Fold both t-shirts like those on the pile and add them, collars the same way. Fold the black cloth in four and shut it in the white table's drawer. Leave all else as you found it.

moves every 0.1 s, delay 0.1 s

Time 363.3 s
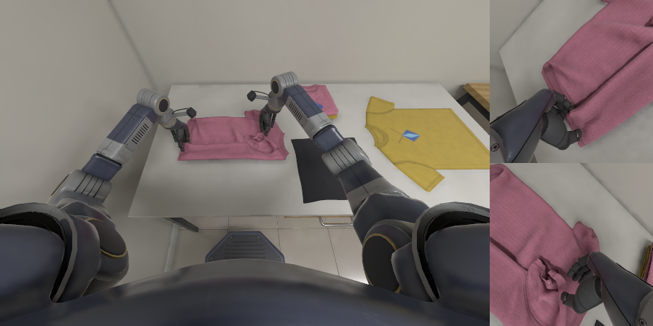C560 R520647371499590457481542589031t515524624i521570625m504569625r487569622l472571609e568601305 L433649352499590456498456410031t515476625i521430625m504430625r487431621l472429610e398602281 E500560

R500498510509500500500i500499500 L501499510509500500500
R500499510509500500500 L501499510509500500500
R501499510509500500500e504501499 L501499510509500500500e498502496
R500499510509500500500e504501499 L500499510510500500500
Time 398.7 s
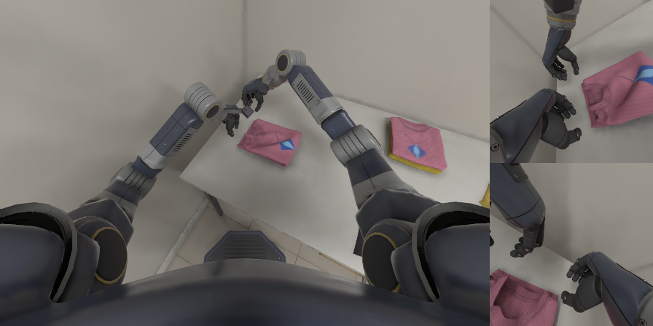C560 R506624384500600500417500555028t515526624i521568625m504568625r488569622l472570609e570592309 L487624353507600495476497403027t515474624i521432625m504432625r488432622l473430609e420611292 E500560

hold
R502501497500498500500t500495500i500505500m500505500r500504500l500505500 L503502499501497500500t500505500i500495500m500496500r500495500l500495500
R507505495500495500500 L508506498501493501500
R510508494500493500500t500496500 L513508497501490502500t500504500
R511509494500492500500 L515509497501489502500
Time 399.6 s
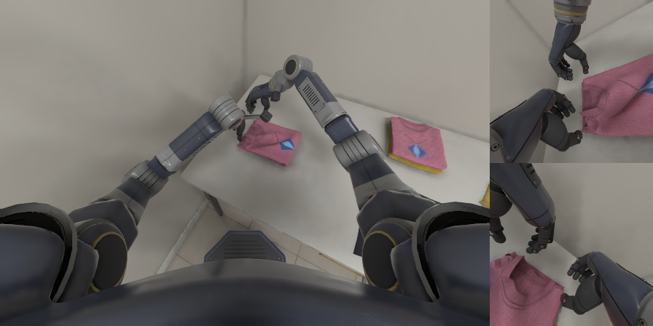C560 R512629381500600500409500541037t515521624i521573625m504573625r488573622l472575609e573595307 L495629352504600499498499400036t515479624i521427625m504428625r488427622l473425609e429612294 E500560

R511508493500492500500 L513508497501489503500
R510508493500492500500 L514508497501489502500
R507509495500494500500 L511509498501491501500
R504510497 L504510499e505499502
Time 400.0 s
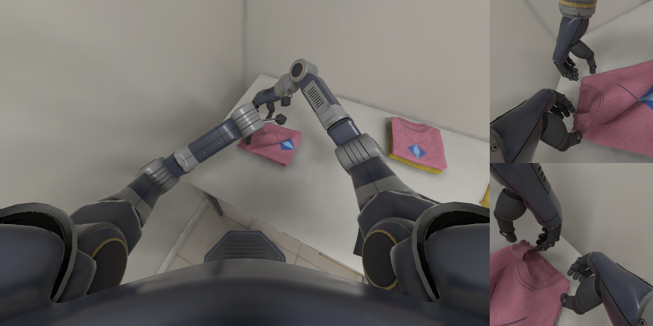C560 R516633379500600500404500529037t515521624i521573625m504573625r488573622l472575609e574596306 L501633351500600500516500401036t515479624i521427625m504428625r488427622l473425609e437612297 E500560

R501510498 L500510499
R499510499 L499510499
R499510499 L499510499
R499510499 L499510499
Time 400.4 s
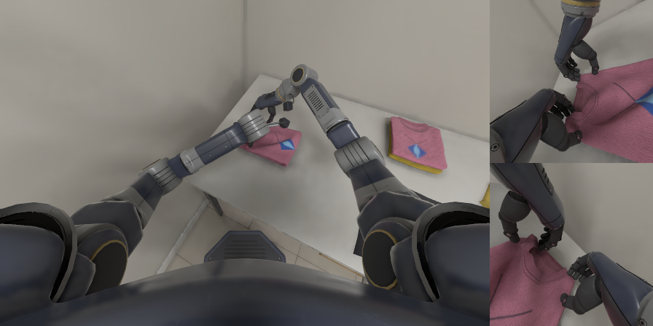C560 R517638378500600500404500527037t515521624i521573625m504573625r488573622l472575609e574598305 L502638351500600501520501402036t515479624i521427625m504428625r488427622l473425609e438612296 E500560

R500510499e499499501 L500510499
R500510499 L500511499
R500507499 L499508499
hold
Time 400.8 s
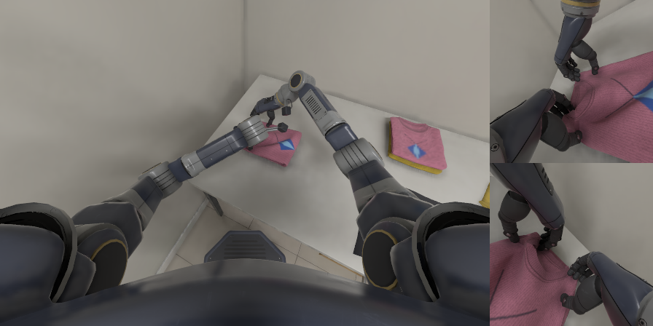C560 R517643378500600500404500527037t515521624i521573625m504573625r488573622l472575609e574599304 L502643351500600501520501402036t515479624i521427625m504428625r488427622l473425609e438614294 E500560

L500500499
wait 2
R500501499 L500501499
R500502499 L500502499
R499503499 L499502499
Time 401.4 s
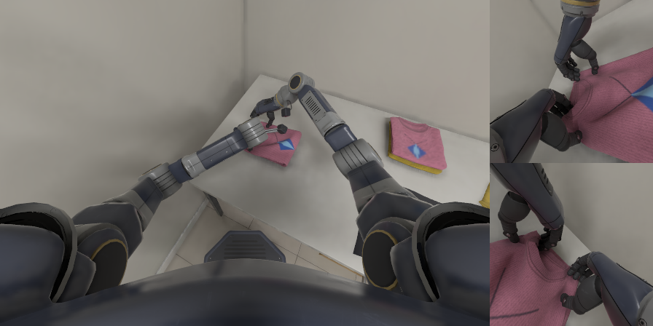C560 R517644378500600500404500527037t515521624i521573625m504573625r488573622l472575609e574599304 L502644351500600501520501402036t515479624i521427625m504428625r488427622l473425609e438615294 E500560

L499502499
R500502498
R500503499 L500502499
R500503499t500501501i500500501 L500502499
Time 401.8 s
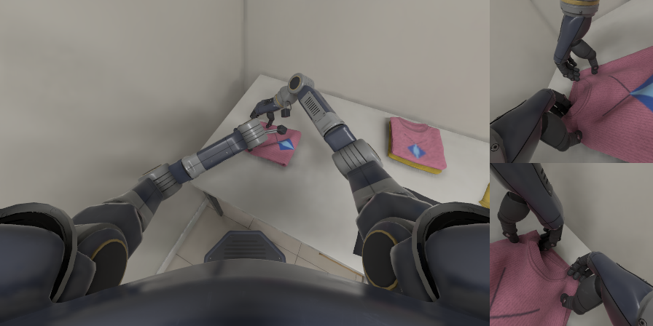C560 R517644379500600500404500527037t515521624i521573625m504573625r488573622l472575609e573600304 L502645351500600501520501402036t515479624i521427625m504428625r488427622l473425609e437615294 E500560

L500502499
R500503499 L499503499
R500504499i500499500 Li500500501
hold
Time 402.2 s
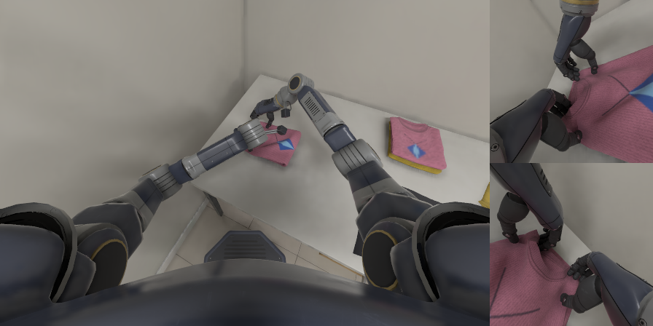C560 R517645379500600501404500527037t515521625i521573626m504573625r488573622l472575609e573600304 L502645351500600501520501402036t515479624i521427625m504428625r488427622l473425609e437615294 E500560

L500502500t499500501
hold
Ri500500499
Rt500500499 Lt500501500
Rt500507499i500494499m500495500r500494500l500495500 Lt500494500i500507500m500504501r500506500l500506500
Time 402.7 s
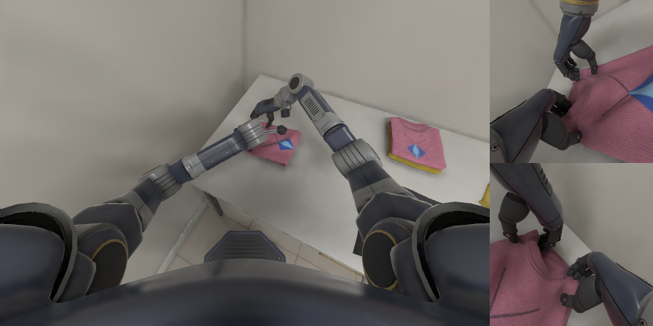C560 R517645379500600501404500527036t515521625i521572625m504573625r488573622l472575609e573599305 L502645352500600501520501402036t515479625i521428626m504428625r488427622l473425609e438615294 E500560

R500504498t500506499i500496500 L499503500
R501503498t500505500i500496500m500495500r500494500l500495500 L500503501i500508499m500505500r500506500l500506500
Rt500501500i500497500m500495500r500494500l500495500 L500503501t500494499i500508499m500506499r500506500l500505500
R500504498t500499500i500496500m500495500r500494500l500495500 L500503501t500494500i500507500m500506500r500506500l500505500
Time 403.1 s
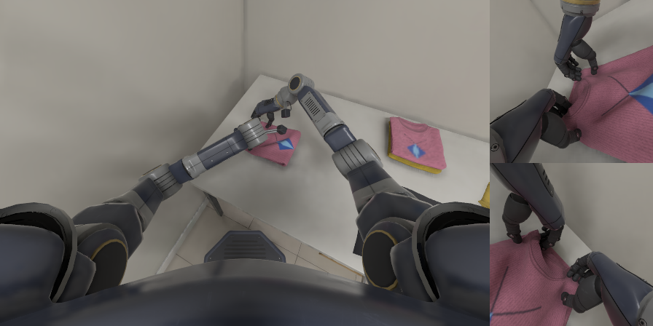C560 R518645379500600501404500527029t515524624i521568625m504567625r488566622l472569609e573600304 L502645352500600501520501402025t514475625i521435626m504433625r488434622l472432609e438615294 E500560

R500504498i500496500m500495500r500494500l500495500 L500502501t501494500i500506500m500505500r500506500l500505500
R501504498i500496500m500495500r500494500l500495500 L500503501t501494500i500507500m500505500r500506500l500504500
R502504498i500495500m500495500r500494500l500495500 L500503501t501500499i500508499m500506500r500506500l500504500
Ri500495500m500495500r500494499l500495500 L500503501i500508499m500505500r500506500l500504500
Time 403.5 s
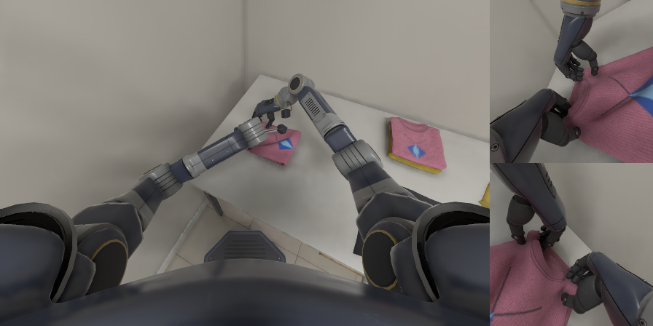C560 R518645379500600501404500527025t514523624i521564625m504561626r488558622l472562609e574600304 L502645353500600501520501402016t514472625i521441626m504440626r487442622l472438609e438615295 E500560

R502504498i500495500m500494500r500494499l500495500 L500504501i500509499m500506500r500506500l500504500
Ri500494500m500494500r500494500l500495500 L500503501i500508499m500506500r500506500l500504500
R503505498i500494499m500494499r500495500l501495500 L501503500i500508498m500506499r500506499l500504500
Ri500493499m500493499r500495500l501495500 L501504500i499507498m500506499r500506499l500505500
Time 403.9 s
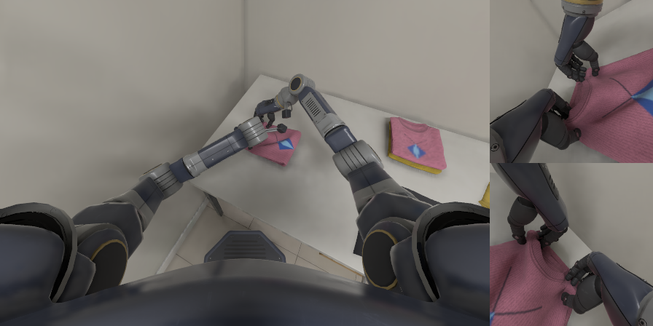C560 R518645378500600501404500527019t514524624i521559626m504556626r487551622l472556609e574600304 L503645353500600501520501402013t514475624i522448626m504446626r487449622l472443609e438615295 E500560

Ri500493499m500493499r500496500l500495500 Lm500506499l500505500
R502504498m500493499l500495500 Li499502499m500506499l500505500
Ri500494500m500493499l500496500 Lt502489498i499506498m501502498l501505500
R502505499i500494499 Lt503475494i499512495m501505497
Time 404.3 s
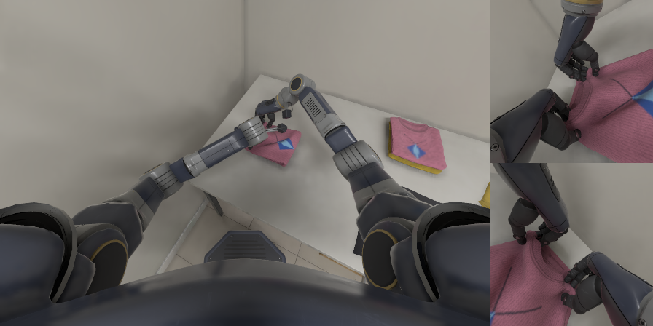C560 R518645378500600501404500527015t514523624i521555626m503551626r487547622l472551609e574600304 L503645354500600501520501402010t514476624i521451625m503450626r487453621l472449609e438615295 E500560

Ri500493498m501497499 Lt505463487i498517492m501508495
Rt501511499i499494498m501496498 Lt505463485i498518491m501510495
Rt502525494i498489495m501492496 Lt505464485i497520490m501511495
Rt504537488i498482492m501489494
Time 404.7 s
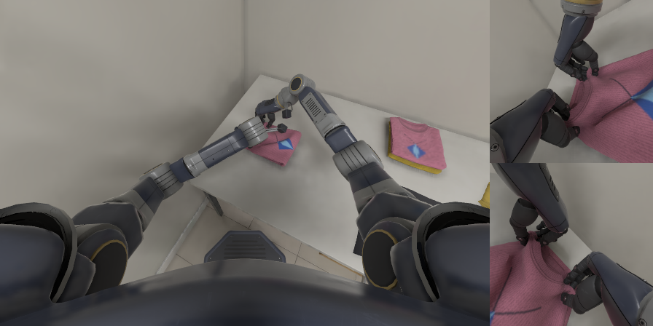C560 R518645378500600501404500527011t515524624i521550625m504549626r487547622l472549609e574600304 L503645354500600501520501402003t514469624i521452625m505450625r487453621l473451609e438615295 E500560

Rt504537485i498481491m501488494 Lm500512495
Ri499480491 Lt505464484
Rt504535485i498479490 Lm500513494
Lt505463484
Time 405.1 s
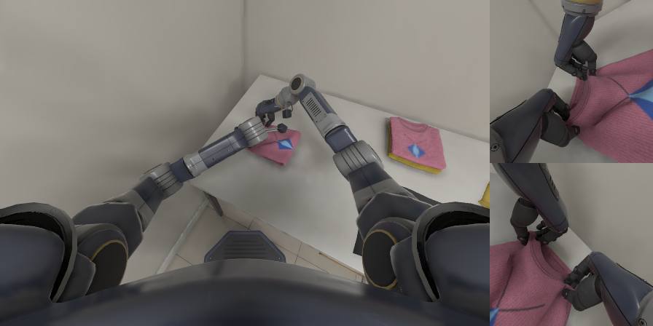C560 R518645379500600501404499527003t516530624i521549625m506548626r487547622l472549609e574600304 L503645354500600501520501402003t514469624i521452625m504451626r487453621l473451609e438615295 E500560

Rt504536485i497480490
hold
R502504498t503536484 L500502499
R502501497 L501499499
R503496497 L503494499
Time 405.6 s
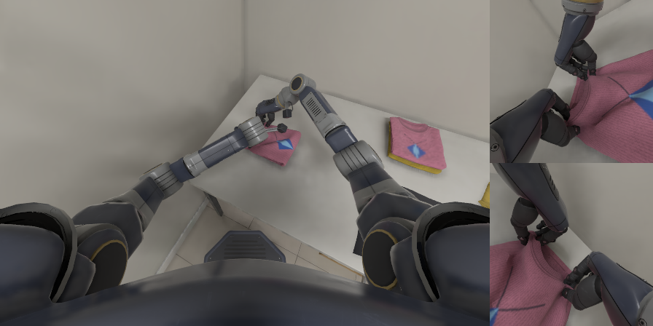C560 R519644378500600501404500527003t516531624i522549625m506548627r487547622l472549609e574600304 L503645353500600501520500402003t515469624i521452625m507451627r487453621l473451609e439614295 E500560

R504490496 L504488498
R505484496 L504483496500500500500
R504481496 L504481496
R504481496 L504482496
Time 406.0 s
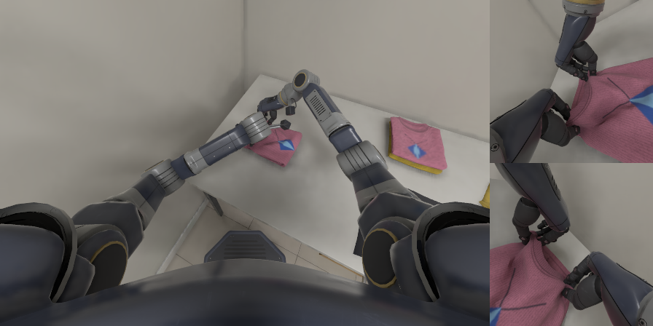C560 R520638377500600500404500527002t516531624i522548625m506549627r487547622l472549609e577599303 L504639352500600500520500402002t515469624i521451625m507451627r487453621l473451609e440612297 E500560

R503482497 L503483497
R503483497 L503483497
R504483497 L503482497
R503484497 L503484497
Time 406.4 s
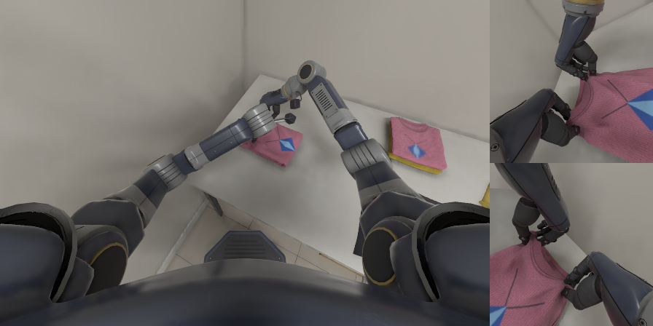C560 R522632376500600500404500527002t516531624i522548625m506549627r487547622l472549609e578598303 L506632351500600500520500402002t515469624i521451625m507451627r487453621l473451609e442610299 E500560

R502487497 L503488497
R501491498 L501492498
L500496499
hold
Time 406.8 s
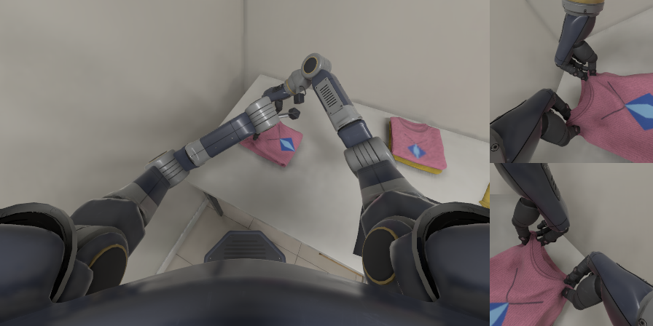C560 R523627375500600500404500527002t516531624i522548625m506549627r487547622l472549609e579596303 L507628351500600500520500402002t515469624i521451625m507451627r487453621l473451609e444608301 E500560

hold
hold
hold
L499499499
L498499499
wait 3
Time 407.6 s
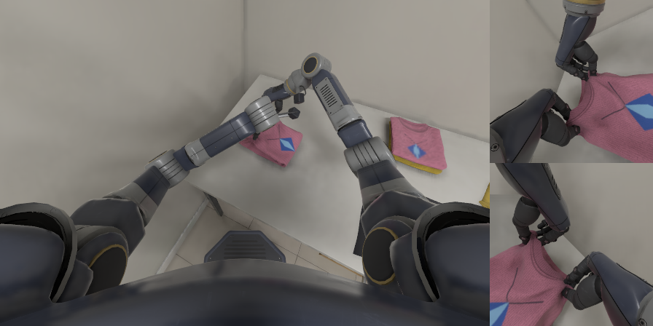C560 R523627375500600500404500527002t516531624i522548625m506549627r487547622l472549609e579596303 L507627351500600500520500402002t515469624i521451625m507451627r487453621l473451609e444608301 E500560

R498505500500498500500 L497505500e496500500
R496511501500497500500 L495511500e493503498
R494513502500497500500 L494513500
R494513502500497499500 L494513500
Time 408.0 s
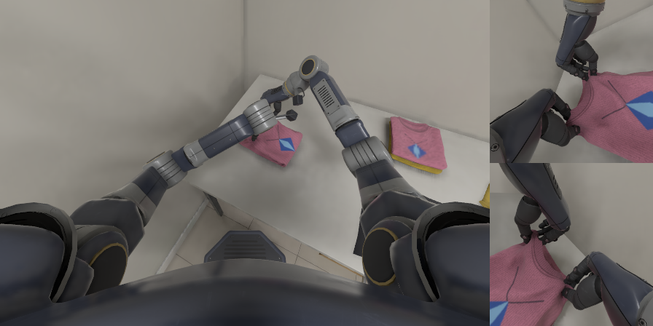C560 R522630376500600500403500524002t516532624i522548625m506549627r487547622l472549609e578596304 L506630351500600500520500402002t515469624i521451625m507451627r487453621l473451609e442608301 E500560

R495512502500497499500 L495513500
R495512502500496500500 L495513499
R495512502500496500500 L495513499
R495513502501497500500 L494513500
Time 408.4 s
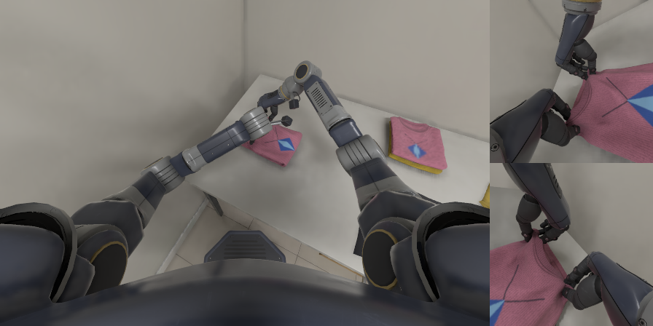C560 R519637377500600499402500518002t516532624i522549625m506549627r487547622l472549609e574596306 L503637351500600500520500402002t515469624i521451625m507451627r487453621l473451609e439612297 E500560

R495513502501497500500 L494513500
R495512501500497500500 L495512500
R497506501t503535484 L496507499
L498502499
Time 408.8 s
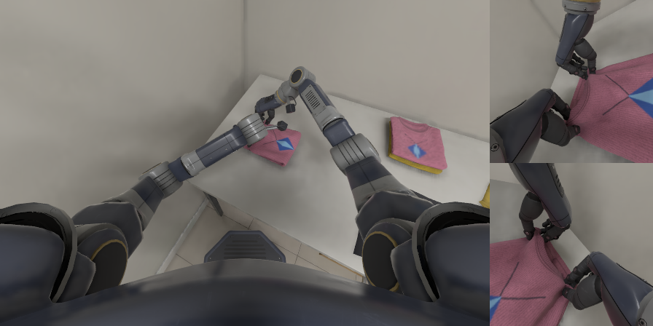C560 R518642378500600500401500515002t516532624i522549625m506549627r487547622l472549609e571597306 L501642352500600500520500402002t515469624i521451625m507451627r487453621l473451609e438614295 E500560

R500500499
L500499499
hold
Lt504465485i497520490l500499500
Lt503475490i499510495m498504496r499493501l498493501
Lt501497498i500488501m498486500r499483502l497481502
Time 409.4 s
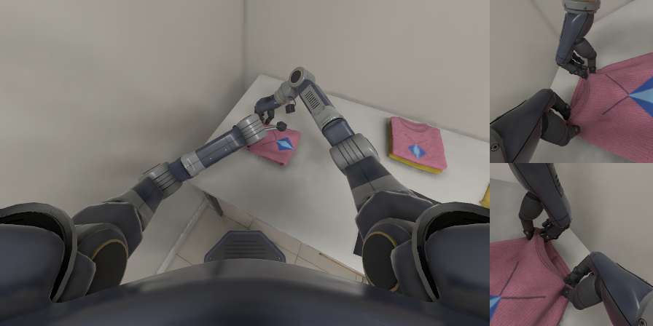C560 R518642378500600500401500515002t516532624i522549625m506549627r487547622l472549609e571597306 L501642352500600500520500402002t515468624i522451625m507451627r487453621l473451609e438614294 E500560

Lt500513500i500476500m498475499r499475501l499474501
Lt499518501i499476499r500482500l501481499
Lt499517501i499480498m499486499r502492499
Lt500507500i499493499r501493499l501494499
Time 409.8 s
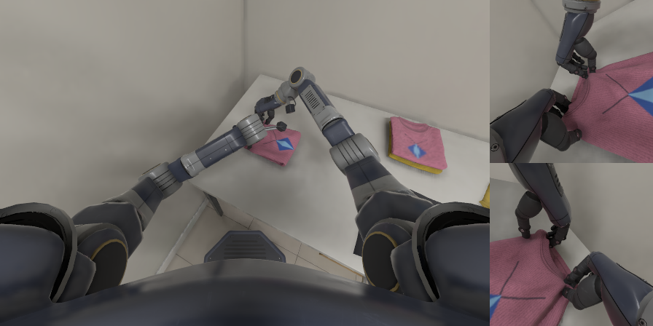C560 R518642378500600500401500515002t516532624i522549625m506549627r487547622l472549609e571597306 L501642352500600500520500402038t515480624i522427625m504427626r486429622l471426610e438614294 E500560

Lt500501500i500499500
Li500502501
Lt500499500
hold
hold
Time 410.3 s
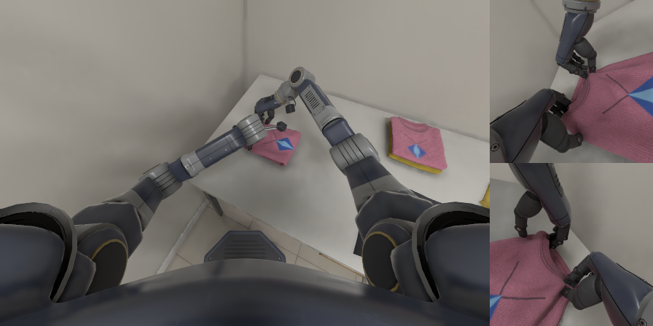C560 R518642378500600500401500515002t516532624i522549625m506549627r487547622l472549609e571597306 L501642352500600500520500402044t515483624i521424626m504424625r487423622l472421609e438614294 E500560

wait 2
L500498499500499500500
L499492498500498500500
L499487498500497500500
L499484498500496500500
L499484498500496500500
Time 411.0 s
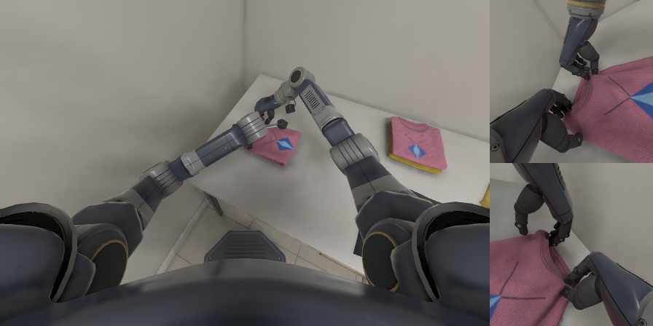C560 R518642378500600500401500515002t516532624i522549625m506549627r487547622l472549609e571597306 L501639351500600500522500402044t515483624i521424626m504424625r487423622l472421609e439614295 E500560

L499483498500496500500e504491509
L499485497500497500500
L499491498500498500500
hold
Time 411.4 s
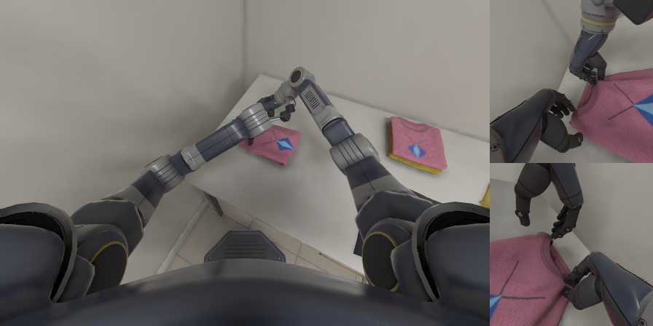C560 R518642378500600500401500515002t516532624i522549625m506549627r487547622l472549609e571597306 L501632351500600500528500404044t515483624i521424626m504424625r487423622l472421609e440611299 E500560

hold
L500499499
L500500499
L502504501
L505509502500499500500
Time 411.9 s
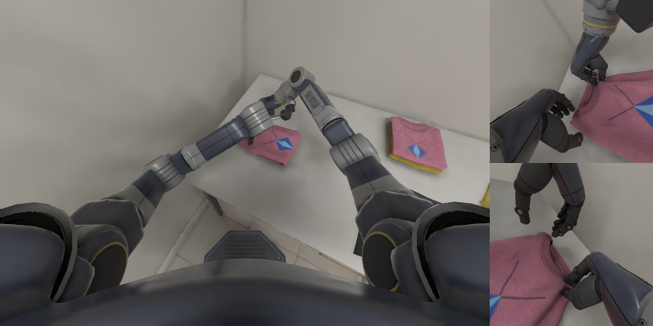C560 R518642378500600500401500515002t516532624i522549625m506549627r487547622l472549609e571597306 L501632351500600500529500404044t515483624i521424626m504424625r487423622l472421609e441610299 E500560

L506511502
L506511501
L503511501
L501510500500500500500
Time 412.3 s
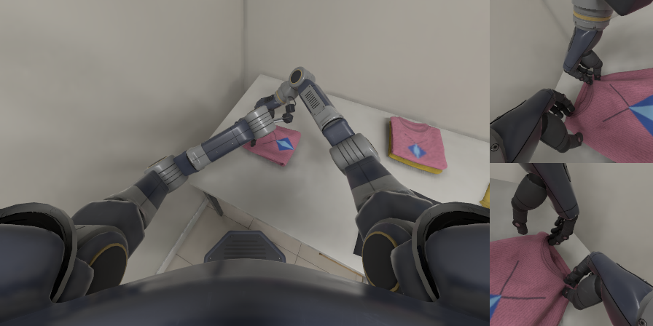C560 R518642378500600500401500515002t516532624i522549625m506549627r487547622l472549609e571597306 L504637352500600500529500404044t515483624i521424626m504424625r487423622l472421609e442611298 E500560

L500510499
L500510499
L500511499
L499510499
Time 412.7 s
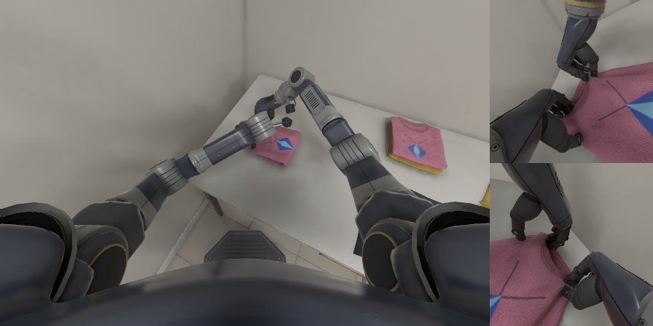C560 R518642378500600500401500515002t516532624i522549625m506549627r487547622l472549609e571597306 L504641352500600500529500404044t515483624i521424626m504424625r487423622l472421609e442613297 E500560

L499506499
hold
hold
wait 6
L499502499
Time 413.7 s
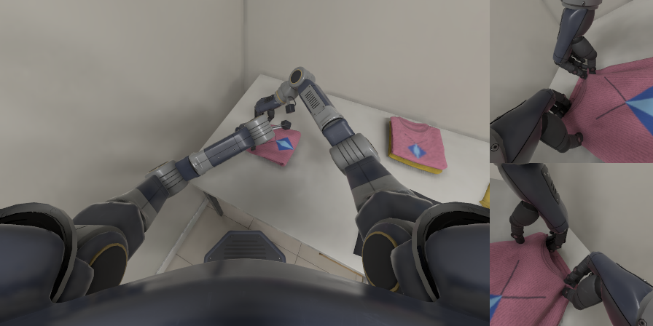C560 R518642378500600500401500515002t516532624i522549625m506549627r487547622l472549609e571597306 L504644352500600500529500404044t515483624i521424626m504424625r487423622l472421609e442614296 E500560

L499503499
L500503499
L500503499
hold
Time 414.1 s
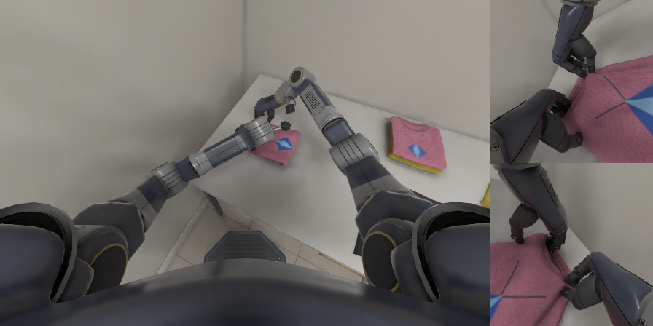C560 R518642378500600500401500515002t516532624i522549625m506549627r487547622l472549609e571597307 L504645352500600500529500404044t515483624i521424625m504424625r487423622l472421609e442614295 E500560

L499503499
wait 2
L500503499
L500504499
Lm501499501
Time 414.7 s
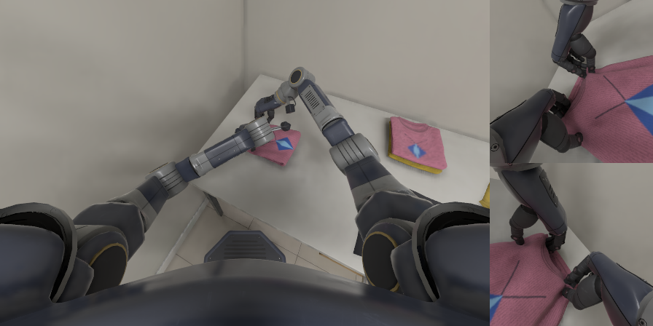C560 R518642378500600500401500515002t516532624i522549625m506549627r487547622l472549609e571597307 L504645353500600500530501404043t515483624i521424625m504424625r487423622l472421609e442614295 E500560

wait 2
Lt500499501m500498501
hold
L500504499499500500500t500495500i500505500m500505500r500505500l500504500
Lt500494500
L500504499i500505500m500505500r500505500l501505500
Lt500494500i500505500m500505500r500505500l501505500
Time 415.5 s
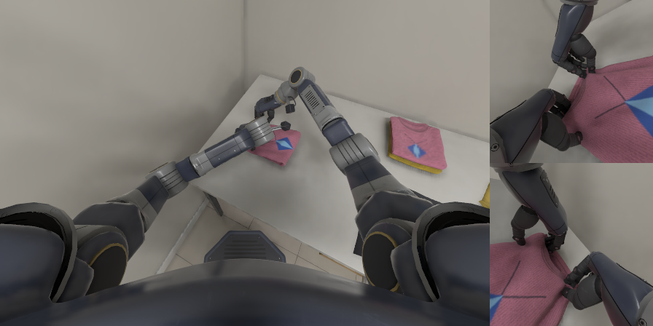C560 R518642378500600500401500515002t516532624i522549625m506549627r487547622l472549609e571597307 L504645353500600500530500405037t515480625i521427625m504428625r487428622l472425609e442614295 E500560

Lt500494499i500505500m500505500r500505500l500505500
Lt500494499i500506500m500505500r500505500l500504500
Lt500494500i500506500m500505500r500505500l500505500
Li500506500m500505500r500505500l500505500
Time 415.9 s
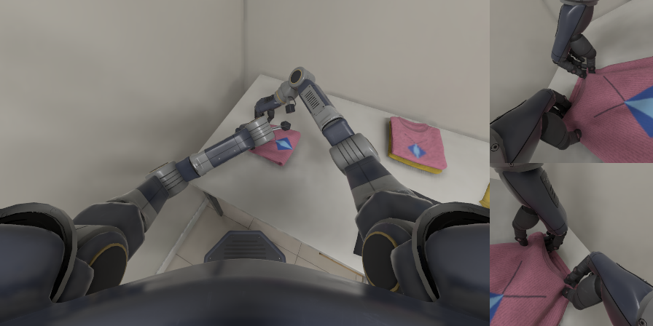C560 R518642378500600500401500515002t516532624i522549625m506549627r487547622l472549609e571597307 L504645353500600500530500405028t515476624i521432626m504434625r487434622l472431609e442614295 E500560

Lt500495500i500507500m500505500r500505500l500505500
Lt500493499i500507499m500505500r500505500l500506500
Lt500492499i500508499m500505500r500505500l500506500
Li500508499m500505500r500506500l500506500
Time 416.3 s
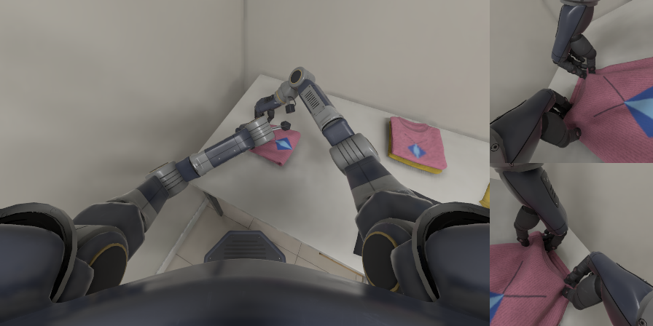C560 R518642378500600500401500515002t516532624i522549625m506549627r487547622l472549609e571597307 L504645353500600500530500405018t515472625i521437626m504439625r487440622l472438609e442614295 E500560

Lt500494500m500505500r500506500l500506500
Lt500494500i500501500m500505500r500506500l500506500
L500505498t500498499i500500499m500505500r500506500l500506500
Lm500506500r500506499l500506500
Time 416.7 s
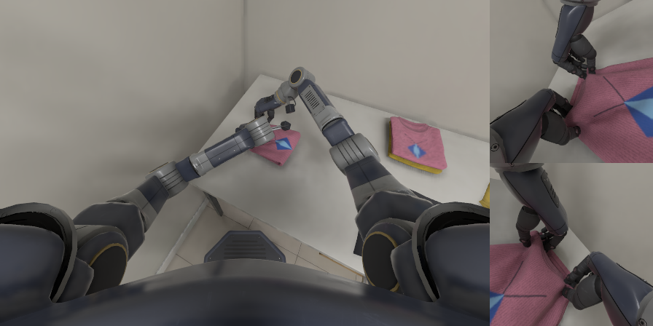C560 R518642378500600500401500515002t516532624i522549625m506549627r487547622l472549609e571597307 L504645353500600500530501405014t515470625i521439626m504443626r487447622l472445610e442614296 E500560

Lt500496499i500502499m500501499r500504499
L500504498t501482496i499509498m500503498r500499500l501499500
Lt503469489i499515495m500506496
L500504498t505462483i499519493m501509496
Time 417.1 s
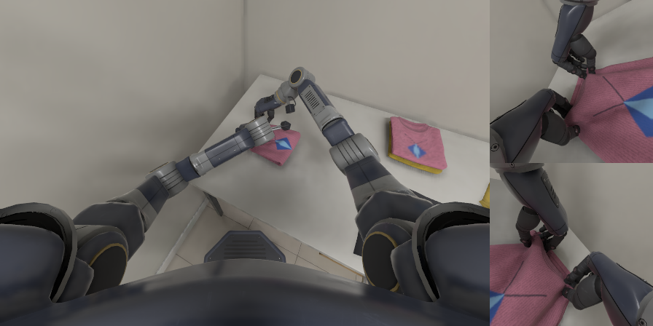C560 R518642378500600500401500515002t516532624i522549625m506549627r487547622l472549609e571597307 L504645353500600500530500404007t515466624i521442625m504445625r487449622l472448610e442614296 E500560

Li499517493
Lm501510496r501501499
L500505499t504468484i498517493l500501500
Lr500502499
L500504499i499518492m500511495r500502500
hold
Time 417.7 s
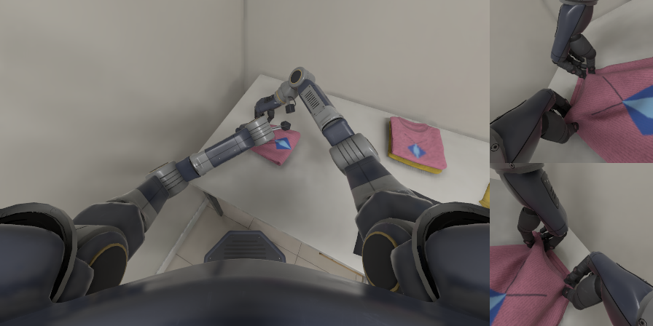C560 R518642379500600500401500515002t516532624i522549625m506549627r487547622l472549609e571597307 L504645353500600500530500404003t515462624i521444625m504445625r487448622l473448610e442614296 E500560

L500504500
Lt504467483
L501504500
Li496517493
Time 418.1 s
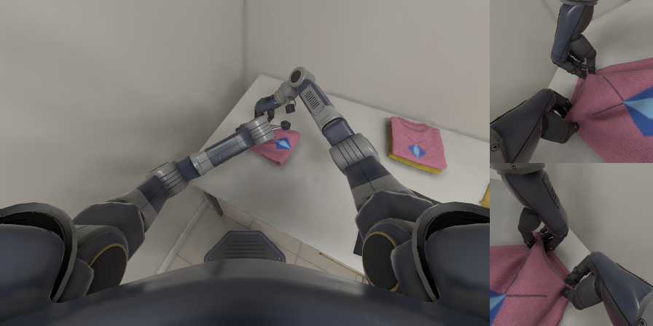C560 R518642379500600500401500515002t516532624i522549625m506549627r487547622l472549609e571597307 L504645353500600500530500405003t516463624i524444625m503445625r487449622l473448610e443614296 E500560

hold
Ll500501500
L500505499r500502499
Lt504466483
hold
L500504499
Li497518492m501511495
L500505499
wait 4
